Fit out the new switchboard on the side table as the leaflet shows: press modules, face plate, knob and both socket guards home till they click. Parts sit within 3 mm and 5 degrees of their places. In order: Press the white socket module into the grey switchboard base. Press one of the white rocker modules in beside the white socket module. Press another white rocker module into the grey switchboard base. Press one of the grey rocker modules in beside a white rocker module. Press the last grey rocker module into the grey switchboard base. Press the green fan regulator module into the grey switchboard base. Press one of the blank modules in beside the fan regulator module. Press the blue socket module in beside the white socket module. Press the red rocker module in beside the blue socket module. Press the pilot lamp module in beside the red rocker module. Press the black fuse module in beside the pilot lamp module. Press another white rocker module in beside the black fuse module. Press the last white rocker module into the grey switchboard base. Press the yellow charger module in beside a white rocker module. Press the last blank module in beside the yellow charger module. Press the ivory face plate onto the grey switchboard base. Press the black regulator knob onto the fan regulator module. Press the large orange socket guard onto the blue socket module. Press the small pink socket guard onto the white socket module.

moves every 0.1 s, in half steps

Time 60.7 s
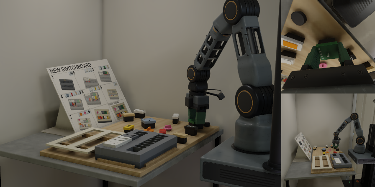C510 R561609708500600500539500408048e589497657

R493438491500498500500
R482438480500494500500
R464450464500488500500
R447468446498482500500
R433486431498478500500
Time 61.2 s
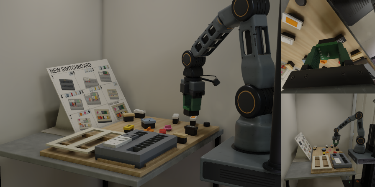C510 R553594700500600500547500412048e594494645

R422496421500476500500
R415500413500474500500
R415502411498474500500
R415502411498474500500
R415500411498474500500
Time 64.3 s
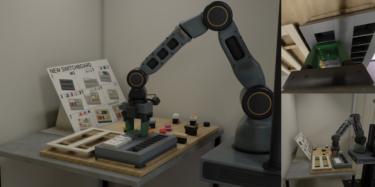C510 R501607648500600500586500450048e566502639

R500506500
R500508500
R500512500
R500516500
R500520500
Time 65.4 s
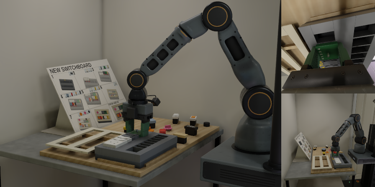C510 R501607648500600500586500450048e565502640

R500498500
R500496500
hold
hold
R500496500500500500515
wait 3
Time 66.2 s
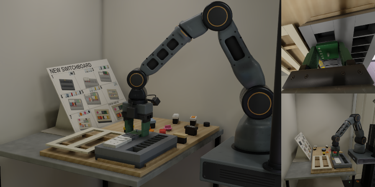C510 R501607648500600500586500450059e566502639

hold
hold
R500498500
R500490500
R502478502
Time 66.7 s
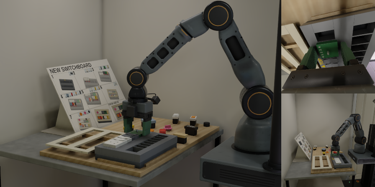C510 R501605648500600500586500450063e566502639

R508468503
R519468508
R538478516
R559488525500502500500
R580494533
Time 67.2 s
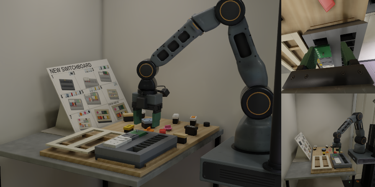C510 R512599653500600500586500449063e576497639

R595498539500504500500
R604502542
R599504539502502498500
R585506534502502498500
R564514527
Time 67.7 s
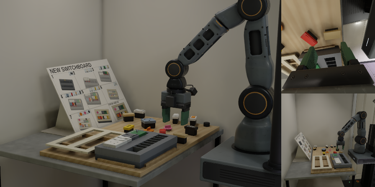C510 R537600662500600500585500447063e595493638

R545524519500502498500
R525526511
R511520505
R502512502
hold
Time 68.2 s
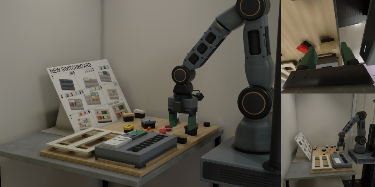C510 R542605664500600500584500446063e595493638

hold
hold
R502508502
R502518504
R502526502
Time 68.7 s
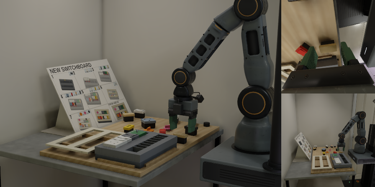C510 R542607665500600500584500446063e593494639

R500528500
R500524500
R500516500
R500508500
hold
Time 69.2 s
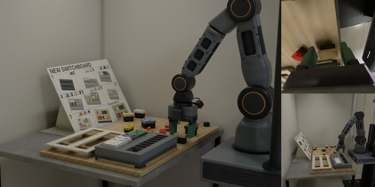C510 R542612665500600500584500446063e588494642

hold
hold
R500500500500502500460
R500500500500502500460
R500500500500500500460
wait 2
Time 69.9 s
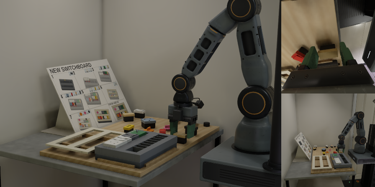C510 R542612665500600500584500446053e588494642

R500500500500500500460
R500500500500500500490
R500500500500500500490
R500494500500500500490
R500484500
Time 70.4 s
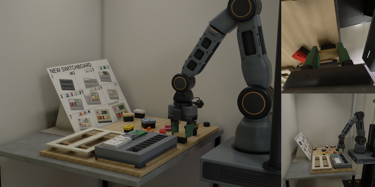C510 R542611665500600500584500446048e588494641

R500464500
R498442500
R486432498
R465436492500498500500
R438454487500496500500
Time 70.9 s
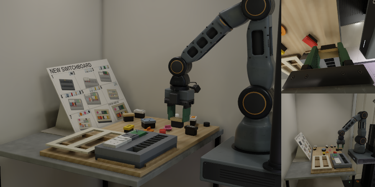C510 R537596664500600500585500447048e598493637

R411476482500496500500
R397492480498496500500
R393498478498496500500
R409502481500496502500
R432510486500496502500
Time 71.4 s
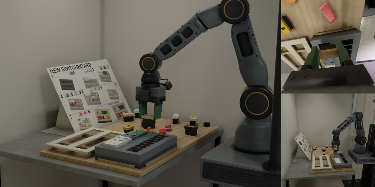C510 R513594659501600500586499450048e580496641

R459514491
R481512496
R496508500
hold
hold
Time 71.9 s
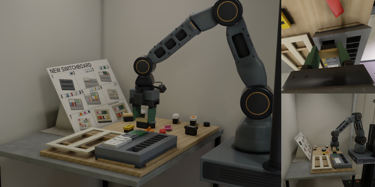C510 R507597658500600500587500450048e575498641

hold
R500506500
R498512502
R498516502
R500518500
R500518500
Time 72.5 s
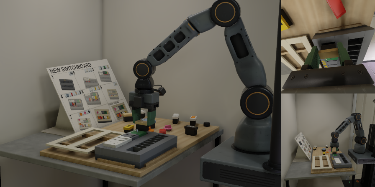C510 R507599658500600500587500450048e573499642

R500516500
R500518500
R500518500
R500518500
R500518500
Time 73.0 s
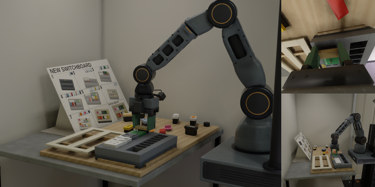C510 R507604658500600500587500450048e570500642

R500516500
R500512500
R500514500
R500516500
R500520500
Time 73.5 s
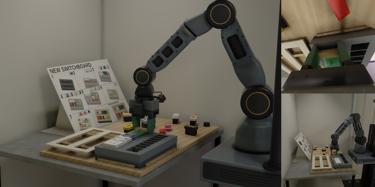C510 R507606658500600500587500450048e569500643

R500520500
R500518500
R500520500
R500524500
R500528500
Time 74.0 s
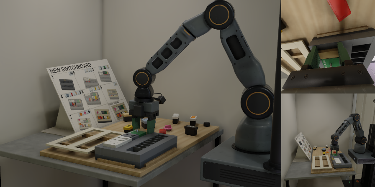C510 R507607658500600500587500450048e568501643

hold
R500526500
R500516500
R502504500
R502500500
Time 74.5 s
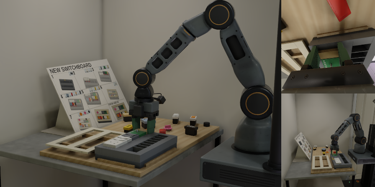C510 R507607658500600500587500450048e569501643

R500498500
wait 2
R500498500500502500515
hold
R500498500500500500500
hold
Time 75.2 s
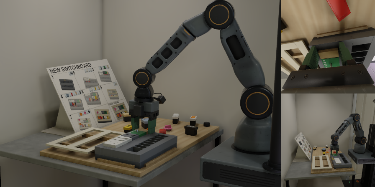C510 R507607658500600500587500450059e569501643

hold
hold
R500496500
R502490500
R502478504
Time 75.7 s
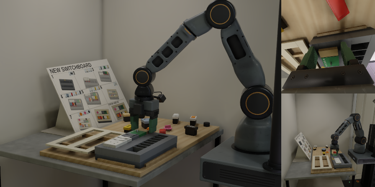C510 R507606658500600500587500450063e569500643

R501466508500502500500
R501466522500508500500
R503478544500516500500
R506488568500524500500
R507496590500532500500
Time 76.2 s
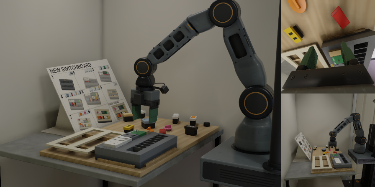C510 R508599670500600500578500438063e573499645

R508500606500538500500
R510500616500538500500
R510500618502538500500
R510502620502540500500
R509504612500538500500
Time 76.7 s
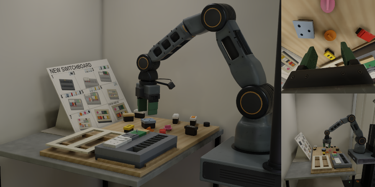C510 R511599699500600500553500415063e569503657

R507506596500534500500
R505514576502526500500
R504524552502518500500
R501528528502510500500
R501520510502504500500
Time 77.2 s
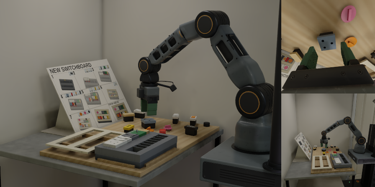C510 R512604717500600500533500406063e566510667

R500512502
hold
hold
hold
R500508500
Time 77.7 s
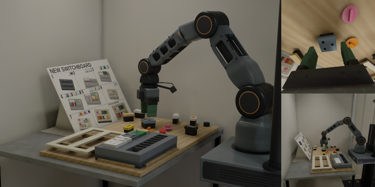C510 R512605717500600500533500406063e565510668

R500518500500502500500
R502524500
R500526500
R500524500
R500520500
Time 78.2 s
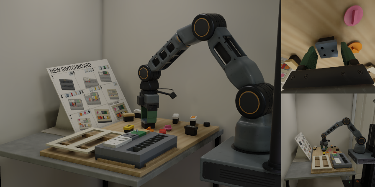C510 R513612717500600500532500405063e563512669

hold
hold
hold
R500500500500500500460
R500500500500500500460
R500500500500500500460
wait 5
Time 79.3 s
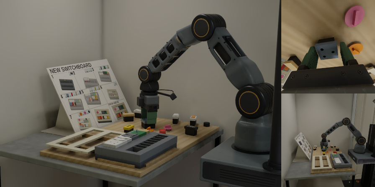C510 R513612717500600500532500405060e563513670

R500500500500500500460
R500500500500500500490
R500500500500500500490
R500500500500500500490
R500494500
R500484500
